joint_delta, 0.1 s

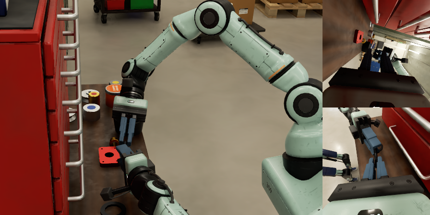R joints 28 34 -7 87 47 73 35, 391 -279 119, 20 81 -55, 98 -18 11, 11. L joints 26 93 70 95 140 -5 24, 404 -219 111, 23 -97 -10, 9 -8 99, 28. Torso joints 277. Camera 509 815 794, -17 -87 -46, -98 17 5

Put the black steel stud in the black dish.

R500500500500500500499489 L503515515488494469490500
